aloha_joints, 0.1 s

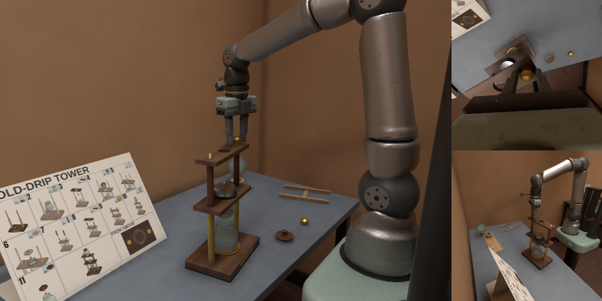R joints 8 4 7 109 -1 67 -168, 450 -13 334, 0 0 -100, -22 -98 0, 38. Torso joints 454. Base. Camera -99 708 550, 61 -75 -27, -77 -63 0
[0.145, 0.071, 0.123, 1.896, -0.013, 1.177, -2.938, 0.34, 0.454, 0.000, 0.000, 0.000]

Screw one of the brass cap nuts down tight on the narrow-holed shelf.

[0.146, 0.072, 0.122, 1.895, -0.013, 1.177, -2.940, 0.30, 0.454, 0.000, 0.000, 0.000]
